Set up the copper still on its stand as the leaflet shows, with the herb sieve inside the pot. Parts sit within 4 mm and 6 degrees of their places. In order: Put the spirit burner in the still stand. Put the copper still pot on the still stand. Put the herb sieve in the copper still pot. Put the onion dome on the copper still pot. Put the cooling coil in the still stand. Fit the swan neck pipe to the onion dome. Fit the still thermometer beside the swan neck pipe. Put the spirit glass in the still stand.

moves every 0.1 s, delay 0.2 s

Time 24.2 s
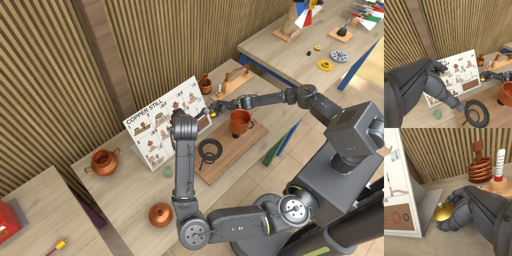C555 R533772467427551454447500585044t513509604i519566605m505566605r492535548l482534543e642719448 L500681387539585535567500426081t513510603i518411604m503411605r489410602l476412586e502691294

R503467498500501500500
R507457496500503500500r500501499l500501500
R513448491500507500500
R522443486500512500500e540492506
R529440482500515500500
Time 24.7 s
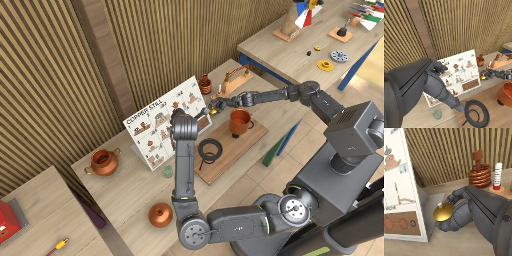C555 R534762467426552456449500586044t513509604i519566605m505566605r492535547l482535543e648713450 L500681387539585535567500426081t513510603i518411604m503411605r489410602l476412586e502691294

R534437480500518500500
R535437478500519501500
R536438477500520501500
R535438477500520501500e519482501
R535439478500520500500e513478502
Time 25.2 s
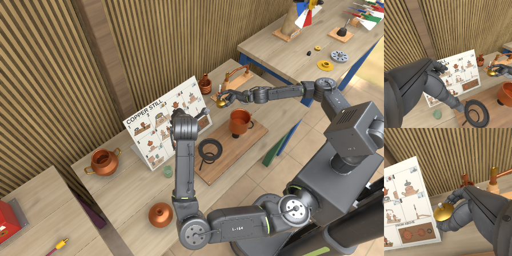C555 R545738460419552474470500595044t513509604i519566605m505566605r492535547l482535543e664711451 L501681387539585535567500426081t513510603i518411604m503411605r489410602l476412586e502691294

R533443479500518500500e508478502
R530448480500517500500e501478502
R524459484500513500500
R517470488500510500500
R510482493
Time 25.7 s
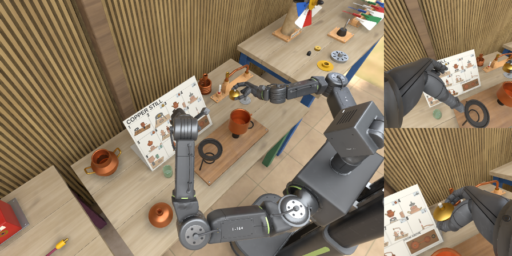C555 R557716453415552495494500600044t513509604i519566605m505566605r492535547l482535543e668704451 L501681387539585535567500426081t513510603i518411604m503411605r489410602l476412586e502691294

hold
hold
hold
R501499499
hold
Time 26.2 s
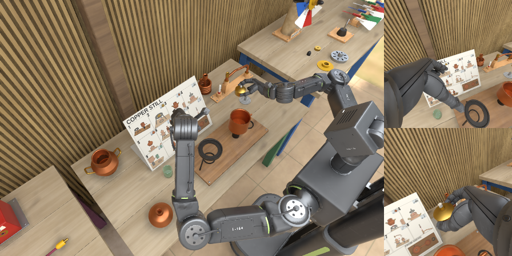C555 R561708450414552502502500600044t513509604i519566605m505566605r492536547l482535543e667700452 L500681387539585535567500426081t513510603i518411604m503411605r489410602l476412586e502691294

B498502500
B494508500
B487517500
B479526500
B472534500
B467541500
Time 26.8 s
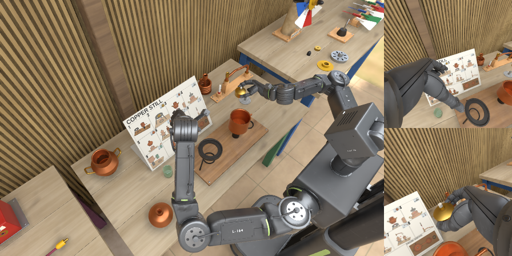C555 R561709445414552502502500600044t513509604i519566605m505566605r492536547l482535543e666700444 L500681382539585535567500426081t513510603i518411604m503411605r489410602l476412586e501691286

B463547500
B460550500
B458552500
B458553500
B459552500
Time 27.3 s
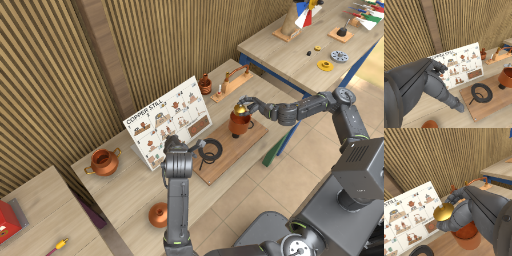C555 R556708415414552502502500600044t513509604i519566605m505566605r492535547l482535543e661700412 L495681352539585535567500426081t513510603i518411604m503411605r489410602l476412586e496691255

B461549500
B464544500
B469538499
B475531499
B482523500
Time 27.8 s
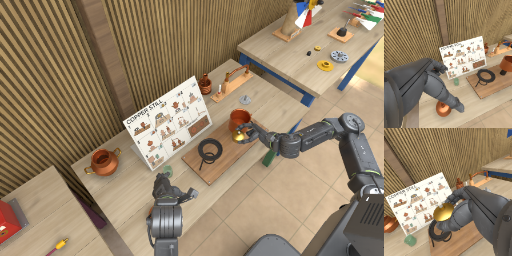C555 R550708384414552502502500600044t513509604i519566605m505566605r492535547l482535543e657700386 L490681321540585535567500426081t513510603i518411604m503411605r489410602l476412586e492691228

B489514501
B495506500
hold
hold
hold
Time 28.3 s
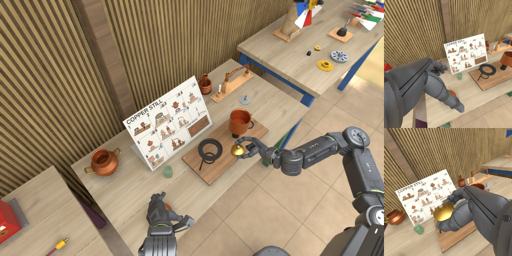C555 R548708371415552502503500600044t513509604i519566605m505566605r492535547l482535543e655700372 L487682308540585535567500426081t513510603i518411604m503411605r489410602l476412586e489691215

hold
hold
hold
hold
R500507497500497500500
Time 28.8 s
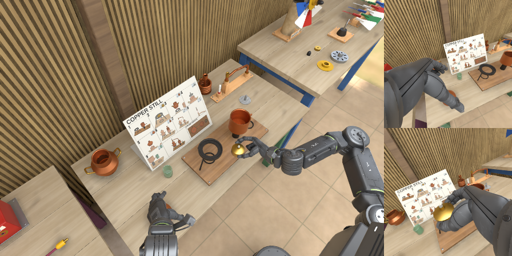C555 R549708371414552502503500600044t513509604i519566605m505566605r492535547l482535543e655700372 L488681308539585535567500426081t513510603i518411604m503411605r489410602l476412586e490691215

R499516493500495500500
R500532489500494500500t502516499i500492500m499492499r499501500
R502546488500495500500
R506558490500499500500e507527496
R511566493500504500500e504530494
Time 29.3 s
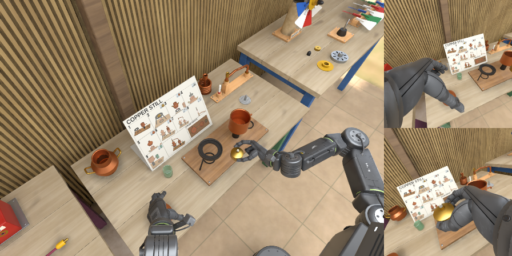C555 R548717368414552498497500600044t513509605i520566606m505566605r491536547l482535543e656704372 L488681308539585535567500426081t513510603i518411604m503411605r489410602l476412586e490691215

R513568497499510500500e500532494
R514566501499515500500
R509551503500514500500
R504533503500512500500
R492516495501506501500e488546484
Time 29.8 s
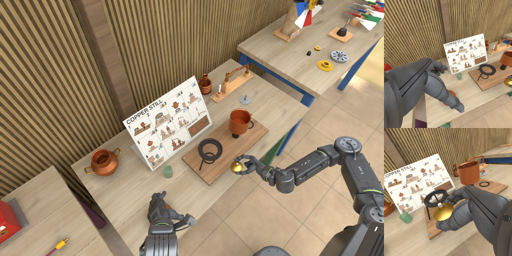C555 R552743368415552508510500600044t513509605i520566606m504566606r491536547l482535543e656717369 L488681308539585535567500426081t513510603i518411604m503411605r489410602l476412586e490691215

R490509495500505502500e494579463
R498512503500507501500e501598443
R505514511500510500500e502587439
R506515514500512499500e493573437
R497516515500516500500e472569425
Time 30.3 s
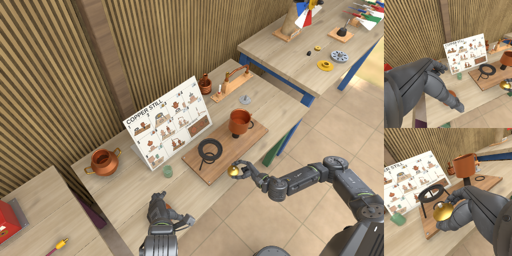C555 R550749368415551516519500598044t513509605i520566606m504566606r491536547l482535543e654744355 L488681308539585535567500426081t513510603i518411604m503411605r489410602l476412586e490691215

R487518518500520500500e453560423
R480518520500524500500e439545426
R476516520500525499500e434526438
R474517518500523500500e437512448
R475519517500519500500e445504459
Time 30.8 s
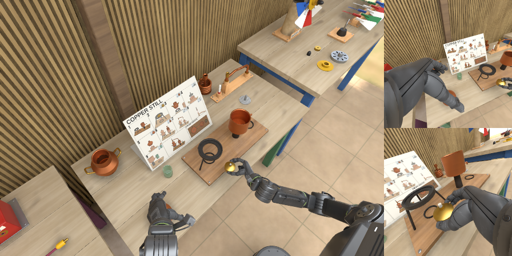C555 R545756376423552537544501590044t513509605i520566606m504566606r491536547l482535543e636766328 L488681308539585535567500426081t513510603i518411604m503411605r489410602l476412586e490691215

R480520513t500516497e463500474
R486518509
R493512505
hold
hold
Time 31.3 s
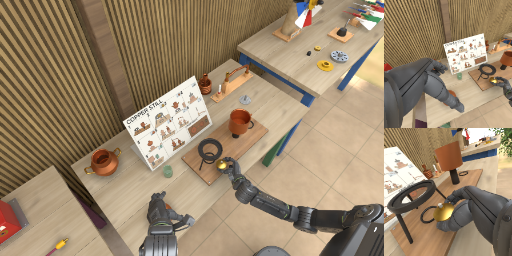C555 R538764382430552550558501581044t512509604i520566606m504566606r491536547l482535543e622767318 L488681308539585535567500426081t513510603i518411604m503411605r489410602l476412586e490691215

hold
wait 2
Rt502516498i500492498
hold
hold
R496500506501501500500
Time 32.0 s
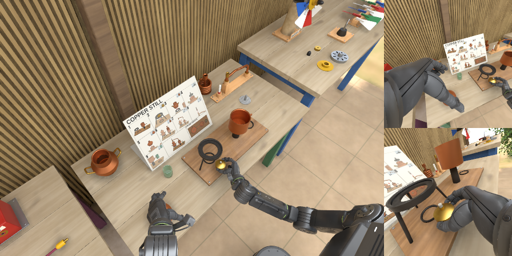C555 R538765382430552550558501581044t512509604i520566605m504566606r491536547l482535543e622767318 L488681308539585535567500426081t513510603i518411604m503411605r489410602l476412586e490691215

R490500511
R484501517
R481501520
R481501521501500500500
R482501520
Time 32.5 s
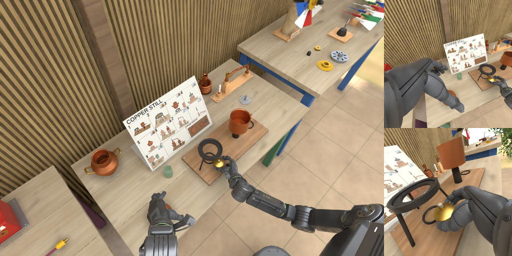C555 R534765386431551551559500581044t512509604i520566605m504566606r491536547l482535543e617765320 L488681308539585535567500426081t513510603i518411604m503411605r489410602l476412586e490691215

R484500518
R486500515
R490501511e490490512
R494503507e496492512
R498505504e500494512
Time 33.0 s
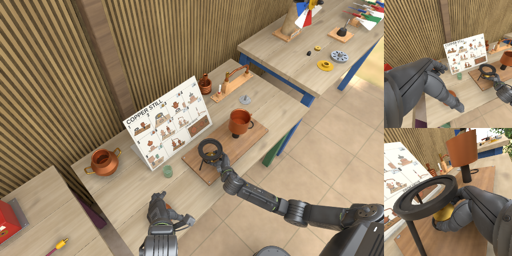C555 R527766394431551551559499581044t512509604i520566605m504566606r491536547l482535543e612761323 L488681308539585535567500426081t513510603i518411604m503411605r489410602l476412586e490691215

R500505502e502496510
hold
hold
hold
hold
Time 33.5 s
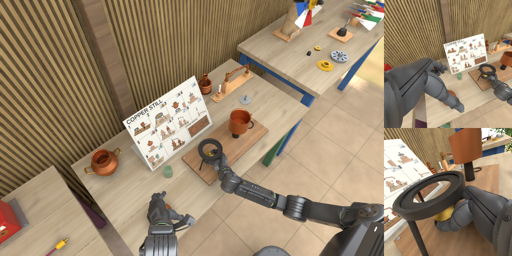C555 R526768395431551551559499581044t513509604i520566605m505566606r491536547l482535543e611759328 L488681308539585535567500426081t513510603i518411604m503411605r489410602l476412586e490691215

hold
Rt502512499i499494499m500494498
Rt500504500i500498500m500498500
Rt500499500i500501500m500501500
R502500499m500502500
R507498494t500499500i500502500m500502500
R513497488t500498500i500503500m500503500
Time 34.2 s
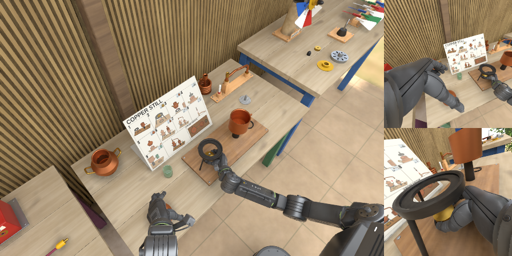C555 R526768395431551551559499581047t513507604i520567605m505566605r491536547l482535543e612759328 L488681308539585535567500426081t513510603i518411604m503411605r489410602l476412586e490691215

R522494479t500495500i500506500m500508500r500499501l500499501
R530491474i500507500m500508500r500500503l500500502
R537486481500496497500t500498500r500498505l500499503e535515497
R541479495499491495500r500499503
R541473514498485492500r501498503l501498504
